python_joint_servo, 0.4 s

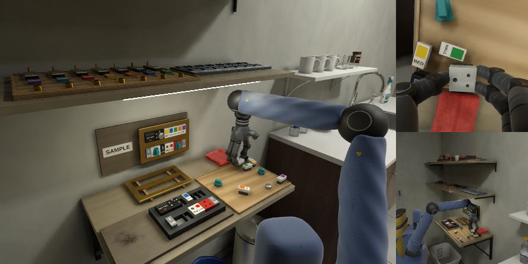R joints 156 12 -141 86 -73 64 18, 745 -144 59, 1 0 -100, -57 82 0, 39, tips 0 -30 176, 15 31 178, -15 31 178. Torso joints 185. Base. Camera -209 233 602, 91 -17 -38, -17 -98 2
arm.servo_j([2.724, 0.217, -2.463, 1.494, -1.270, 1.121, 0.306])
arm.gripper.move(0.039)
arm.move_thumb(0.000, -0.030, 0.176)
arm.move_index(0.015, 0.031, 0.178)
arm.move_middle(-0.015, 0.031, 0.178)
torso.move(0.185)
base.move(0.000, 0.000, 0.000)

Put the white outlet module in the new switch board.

arm.servo_j([2.771, 0.189, -2.448, 1.513, -1.273, 1.165, 0.220])
arm.gripper.move(0.024)
arm.move_thumb(0.000, -0.015, 0.171)
arm.move_index(0.015, 0.018, 0.174)
arm.move_middle(-0.015, 0.019, 0.175)
